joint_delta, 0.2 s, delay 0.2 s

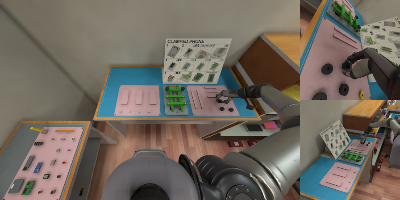R joints 109 71 33 57 -19 -62 -100, 456 -467 31, 0 0 -100, 57 82 0, 18, tips 12 24 105, 20 54 106, 5 53 105, -8 34 50. Torso joints 831. Base. Head 0 59. Camera 118 -3 603, 52 0 -86, 0 -100 0

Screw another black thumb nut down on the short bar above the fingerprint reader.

R565518483529455489538485t503514496i499491497m500495498r500501497 B500500500
